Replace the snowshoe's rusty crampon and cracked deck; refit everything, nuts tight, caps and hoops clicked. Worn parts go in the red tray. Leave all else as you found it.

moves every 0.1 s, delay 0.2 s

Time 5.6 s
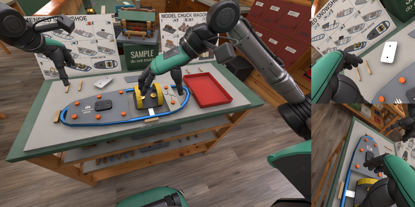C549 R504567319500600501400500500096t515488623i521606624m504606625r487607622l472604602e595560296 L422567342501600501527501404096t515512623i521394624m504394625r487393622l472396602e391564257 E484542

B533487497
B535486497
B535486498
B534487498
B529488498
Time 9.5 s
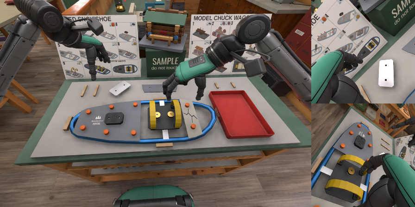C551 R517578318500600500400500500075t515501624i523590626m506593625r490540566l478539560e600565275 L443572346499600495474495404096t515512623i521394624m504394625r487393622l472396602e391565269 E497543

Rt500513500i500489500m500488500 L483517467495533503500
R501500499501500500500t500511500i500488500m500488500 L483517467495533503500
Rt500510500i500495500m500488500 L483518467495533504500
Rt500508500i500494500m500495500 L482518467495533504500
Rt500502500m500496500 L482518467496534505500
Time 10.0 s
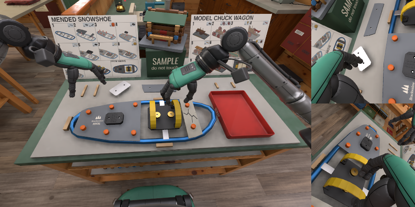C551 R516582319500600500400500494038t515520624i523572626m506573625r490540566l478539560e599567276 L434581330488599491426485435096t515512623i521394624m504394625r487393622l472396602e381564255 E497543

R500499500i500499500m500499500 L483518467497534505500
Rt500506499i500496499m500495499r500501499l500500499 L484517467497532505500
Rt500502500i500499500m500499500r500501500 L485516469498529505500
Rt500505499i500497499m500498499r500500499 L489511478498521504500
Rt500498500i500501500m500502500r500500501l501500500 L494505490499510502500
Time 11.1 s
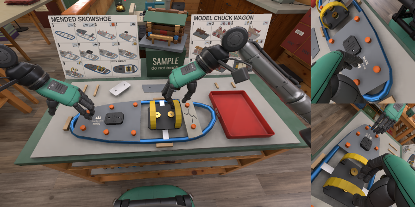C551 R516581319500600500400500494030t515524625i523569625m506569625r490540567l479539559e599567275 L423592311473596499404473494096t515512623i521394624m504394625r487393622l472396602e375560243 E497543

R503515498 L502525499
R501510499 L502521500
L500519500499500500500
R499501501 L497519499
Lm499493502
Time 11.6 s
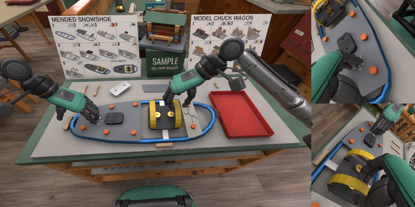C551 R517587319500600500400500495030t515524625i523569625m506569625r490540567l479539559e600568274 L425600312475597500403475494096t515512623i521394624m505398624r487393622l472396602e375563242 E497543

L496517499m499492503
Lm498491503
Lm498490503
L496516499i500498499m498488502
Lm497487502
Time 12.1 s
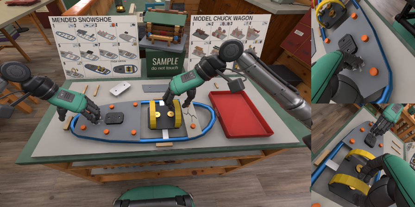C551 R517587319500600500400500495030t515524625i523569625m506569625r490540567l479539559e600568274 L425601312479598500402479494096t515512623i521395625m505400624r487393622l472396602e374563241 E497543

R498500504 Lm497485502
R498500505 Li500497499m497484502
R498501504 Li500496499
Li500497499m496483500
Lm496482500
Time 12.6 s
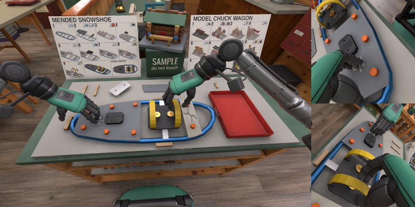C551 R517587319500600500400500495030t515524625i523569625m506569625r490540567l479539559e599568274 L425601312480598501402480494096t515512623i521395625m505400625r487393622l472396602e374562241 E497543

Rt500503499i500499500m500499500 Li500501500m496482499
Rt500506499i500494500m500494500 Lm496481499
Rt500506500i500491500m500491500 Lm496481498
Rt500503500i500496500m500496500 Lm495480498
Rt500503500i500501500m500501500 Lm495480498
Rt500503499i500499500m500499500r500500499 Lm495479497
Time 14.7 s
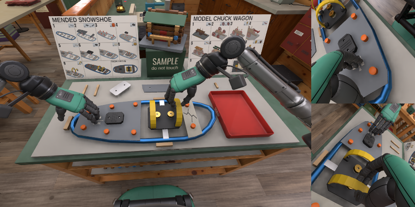C551 R517585320500600500400500496016t515531624i523562625m507562625r490541557l479540552e599568275 L425601312479598501402480494096t515512623i521394624m504397624r487393622l472396602e374562241 E497543

R523483510
R542487514 Lm494477496
R554493517
R557497518
R557500518
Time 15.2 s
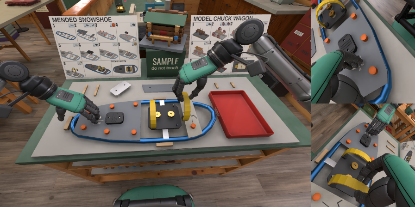C551 R529577322500600500400500496016t515531624i523562625m507562625r490542556l478542551e606563271 L425601312480598501402480494096t515512623i521394624m504397624r487393622l472396602e375562241 E497543

R556500518499500500500
R556502517
R557503517500500500500
R557505517
R556505518e505490497
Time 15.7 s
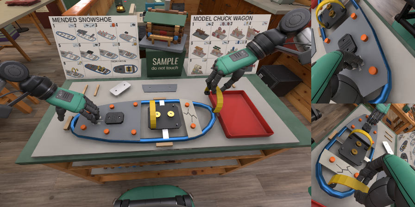C551 R558577330500600500400500496016t515531624i523562625m507562625r490542556l478542551e613557264 L424601312479598501402479494096t515512623i521394624m504397624r487393622l472396602e374562241 E497543

R556507518
R556507518
R555510517
R555512518
R555516518
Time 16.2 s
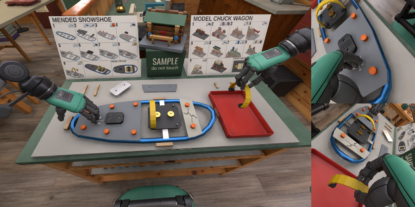C551 R588579337499600500400499496016t515532624i523562625m507562625r490542556l478542551e613554265 L424601312479598501402479494096t515512623i521394624m504397624r487393622l472396602e374562241 E497543

R552520517 Lm494478497
R540525513
R525528509
R511525506
R503519505
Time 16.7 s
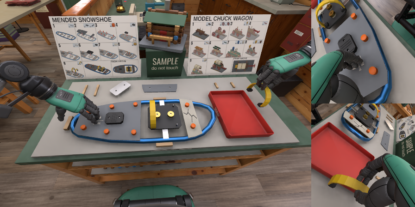C551 R613588343498600500400498496016t515532624i523562625m507562625r490542556l478542551e608552274 L424601312479598501402479494096t515512623i521394624m504397624r487393622l472396602e374562241 E497543

R500511504
hold
hold
hold
hold
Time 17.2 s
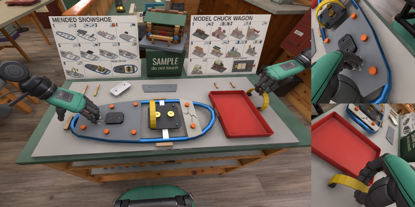C551 R615594344500600500400500496015t515532624i523562625m507562625r490542556l478542551e607553275 L425601312479598501402479494096t515512623i521394624m504397624r487393622l472396602e374562241 E497543

hold
R500503503
R500504504
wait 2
R500503503
hold
R500504503 L499513500
R500506503 L499507500
L500506501m495478496
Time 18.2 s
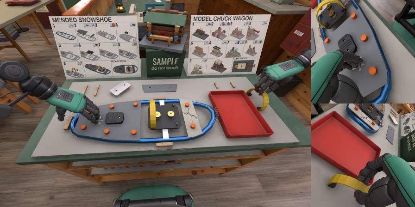C551 R615595344500600500400500496015t515532624i523562625m507562625r490542556l478542551e607553275 L424601312479598500402479494096t515512623i521394624m503397624r487393622l472396602e374562241 E497543

hold
L501508500m498488497
Lm499493499
Rt501510497i500495499m499495499r500501500 Lm500495500
Rt500504499i500498500m500498500 Lm500497500
R500505502500499500500t500499500i499500500m501500500r500499500 Lm501499501
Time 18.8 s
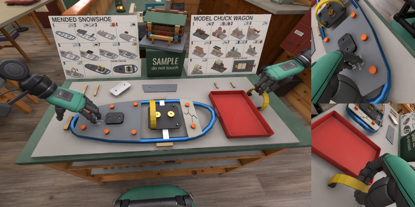C551 R615595344500600500400500496016t516532624i524562626m506562625r490543556l478542551e607553275 L424600311477597500403477494096t515512623i521394624m500384623r487393622l472396602e375562241 E497543

R500505502500498500500t500499500i499501500m500501500r500499500 Lm502501501
R500505501499498500500t500498500i500502500m500502500 Lm502503502
Rt500498500i500502500m500503500 Lm503504502
R499500501500499500500t500495500i500505500m500505500r500500502l500499501 Lm503505502
R499491501500500499500t500495500i500506500m500505500r500500504l500499503 Lm503506503
R498481501500502499500t500496500m499504500r500499503l501498504 Lm503507503
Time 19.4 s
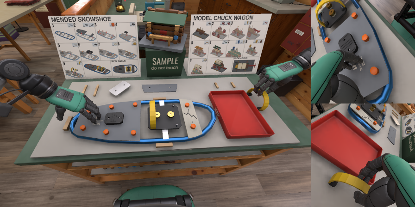C551 R615596344499600500400499493023t515528624i523566626m507566625r490542557l478541551e606553275 L425600311477597500403477494096t515512623i521394624m502386624r487393622l472396602e374562241 E497543

R488476499500503500500r500499506l501499505 Lm504508503
R473477495l500499503e512501483 Lm504510503
R457482491t500499501r500499504 Lm504511503
R444488488r500500502l500500502 Lm504512503
R437493486r500500502 Lm504513504
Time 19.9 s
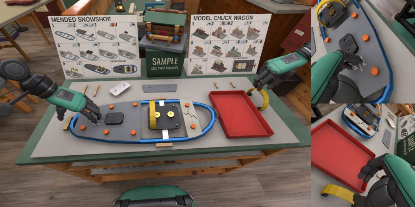C551 R605586342501600500400501496031t515524624i523570626m506570625r490541564l478539557e610553269 L425600312477597500403477493096t515512623i521394624m503388624r487393622l472396602e374562241 E497543

R435495486 Lm504513504
R435496487l500500502 Lm503514504
R435497487
R435497487 Lm502514503
R434497487e494508506 Lm502514503
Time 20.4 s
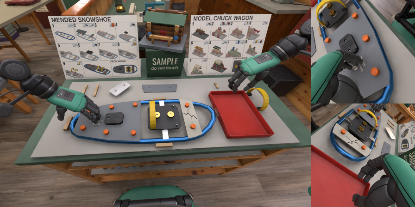C551 R573583335501600500400501496032t515523625i523570626m506570625r490541566l478539559e612557263 L425600312478597500403478493096t515512623i521394624m504391625r487393622l472396602e374562241 E497543

R434497487
R435498487
R435498488
R435498487
R435497487 Lm501511502
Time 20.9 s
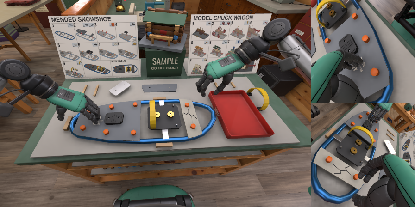C551 R540582328500600500400500496032t515523625i523570626m506570625r490541566l478539560e607563269 L425600311477597500403478494096t515512623i521394624m505394625r487393622l472396602e374562241 E497543

R435497487
R436497487500499500500 Lm500510502
R436497487 Lm500508502
R442497488
R451497490 Lm500507503
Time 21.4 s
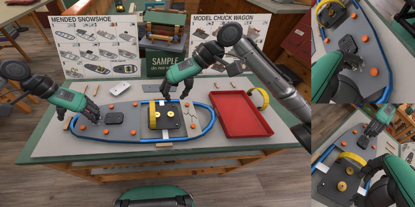C551 R508580321501600500400501495032t515523625i523570626m506570625r490541566l478539560e591568282 L425600311477597499403477494096t515512623i521394624m505396625r487393622l472396602e374562241 E497543

R469498494 Lm500506503
R487500498 Lm499506503
Lm499505502
hold
R499500501 Lm499504502
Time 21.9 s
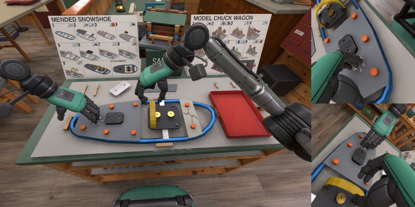C551 R494579318500600500400500495032t515523625i523570626m506570625r490541566l478539560e582569287 L425600311477597499403477494096t515512623i521394624m505396626r487393622l472396602e375562241 E497543

hold
Lm499503502
R498499500
R498499499 Lm499502501
hold
Lm499501501
hold
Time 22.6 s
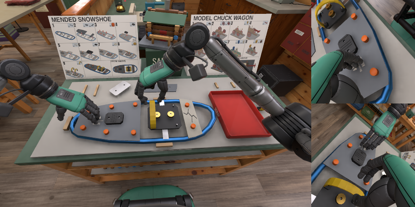C551 R494579318500600500400500495032t515523625i523570626m506570625r490541566l478539560e582569287 L425600311477597499403477494096t515512623i521394624m504396626r487393622l472396602e375562241 E497543

R499501501t500501500i500499500m500499500 Lm499501502
R500509501
R500518500 Lm499500502
R500521500
R500519501
R500512501 Lm499500501
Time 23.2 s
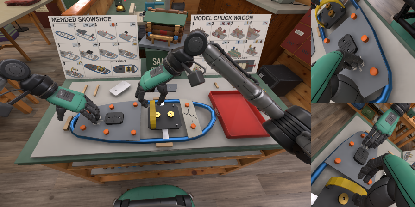C551 R494584318500600500400500495030t515524625i523569626m506569625r490541566l478539560e583572285 L425600311477597499403477494096t515512623i521394624m504395626r487393622l472396602e375562241 E497543

Lm499499501
hold
hold
Lm499499501
Lm498498501
R500501502
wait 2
Lm499498501
Lm499497501
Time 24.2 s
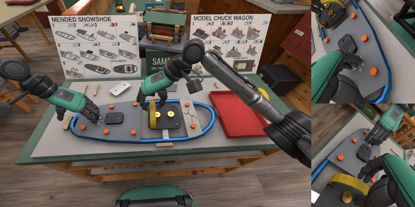C551 R494587318500600500400500495030t515524625i523569626m506569625r490541566l478539560e584573284 L425600311477597499403477494096t515512623i521394624m504395625r487393622l472396602e375562241 E497543

Rt500503500i500497500m500498500
Rt500506500i500494500m500495500
Rt500506500 Lm498497501
Rt500506500i500494500m500495500
Rt500502500i500498500m501500500
R500500501t500504498i500497499m500499499l501500499 Lm498496501
Rt500510496i500496498m500497498r500500497l501500498
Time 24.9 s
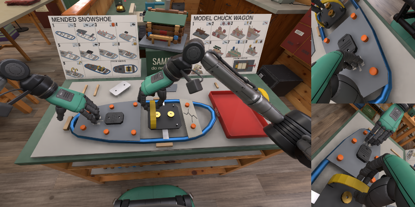C551 R494587318500600500400500495018t515531625i523563626m506564625r490541566l478539560e584573284 L425600311477597499403477494096t515512623i521394624m504394625r487393622l472396602e375562241 E497543

Rt501514495i499493497m499494497l501500497
Rm500494498r500500497
R501500501r500500497l500500497
R502500501t501511497
R503499501500501499500r499500497l500500498 Lm498496501
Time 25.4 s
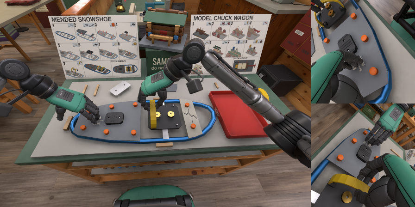C551 R495587318500600500400500495016t515533624i523563625m507563624r491540562l479539556e584573284 L425600311477597499403477494096t515512623i521394624m504394625r487393622l472396602e375562241 E497543

R503499501r499500497l501501498
R502499501500500500500 Lm498495501
R500499501t501512496r500501497l500501498
R498497501
R496496501
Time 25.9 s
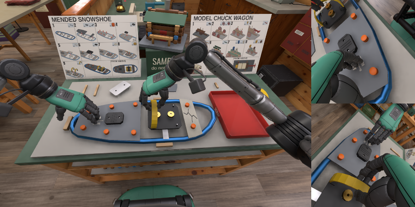C551 R496587318500600500400500496016t515532624i523563625m507563624r490541558l479541553e585572283 L425600311477597499403477494096t515512623i521394624m504394626r487393622l472396602e375562241 E497543

R495494501r500501499l500501499 Lm498495500
R497492502
R502487502
R509482501r500501499l500500499 Lm498495500
R526483500e520489494
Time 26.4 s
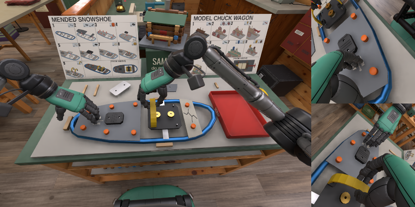C551 R495583318500600500400500496016t515532624i523563625m507563624r490542556l478542551e584571285 L425600311477597499403477494096t515512623i521394624m504394625r487393622l472396602e375562241 E497543

R543488499 Lm498495500
R555493499
R558496498
R558498499
R557499499499500500500
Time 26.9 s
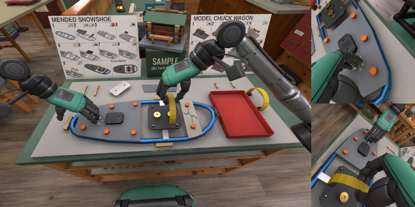C551 R516577316500600501400500496016t515533624i523563625m507563624r490543556l478542551e599566276 L425600311477597499403477494096t515512623i521394624m504394625r487393622l472396602e374562241 E497543

R557500499
R558501498
R558502498
R557503499
R553503499
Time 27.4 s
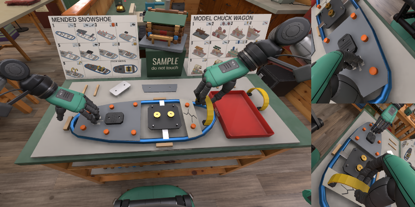C551 R546576315500600501400500496016t515533624i523563625m507563624r490543556l478542551e616556256 L425600311477597499403477494096t515512623i521394624m504394625r487393622l472396602e375562241 E497543

R548503499
R545503498e512429472 Lm498494500
R549504499e504419476
R555504499500501499500e498438479
R558506499e497468484
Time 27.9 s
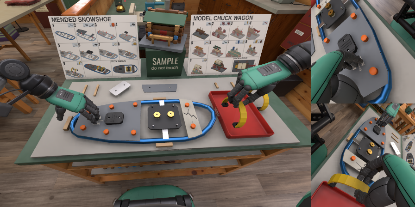C551 R571578313500600500400500495016t515533624i523563625m507563624r490543556l478542551e623526241 L425600311477597499403477494096t515512623i521394624m504394625r487393622l472396602e375562241 E497543

R558508498e498484490
R557510497 Lm498495501
R555512498
R554515498
R548520498
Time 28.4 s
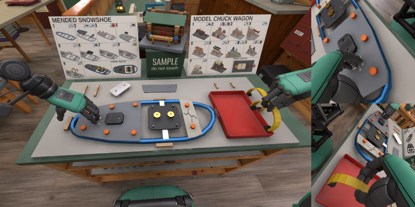C551 R600582312500600500400500496016t515533624i523563625m507563624r490543556l478542551e622518236 L425600311477597499403477494096t515512623i521394624m504394625r487393622l472396602e375562242 E497543

R534525499
R519527500
R507522500
R501514501500500499500
R499506501
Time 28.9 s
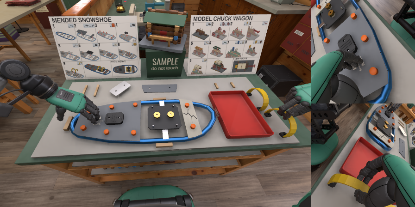C551 R616593311500600500400500495016t515533624i523563625m507563624r490543556l478542551e623525239 L425600311477597499403477494096t515512623i521394624m504394626r487393622l472396602e374562241 E497543

hold
Lm498494500
hold
hold
Re501506499
hold
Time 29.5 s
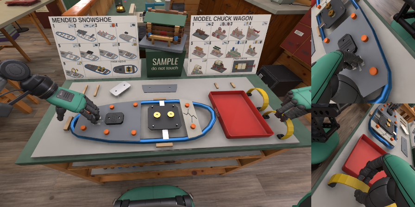C551 R616595311500600500400500496016t515533624i523563625m507563624r490543556l478542551e623525239 L425600311477597499403477494096t515512623i521394624m504394625r487393622l472396602e375562242 E497543

R499500502t502512497i499494499m499494498e501510497
Re501510497
hold
Re501506499 Lm498493499
R499501501
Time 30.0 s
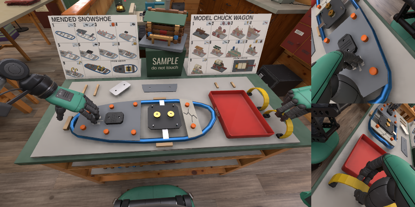C551 R616594311500600500400500496016t516533624i523563626m506563625r490543556l478542551e623528237 L425600311477597499403477494096t515512623i521394624m504394625r487393622l472396602e374562241 E497543

Re501507499
Lm498494500
Re500507499 Le502503503
hold
R499499502
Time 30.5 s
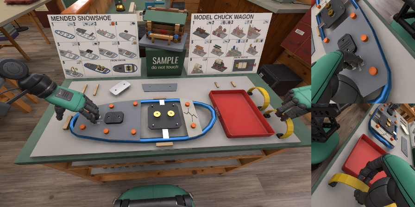C551 R616594310501600500400500496016t516533624i523563626m506563625r490543556l478542551e624531237 L425599311477597499403477494096t515512623i521394624m504394625r487393622l472396602e375562241 E497543

Re500506500 Lm498494501e502502502
Rt500511497
hold
Re500505500 Le501502501
hold
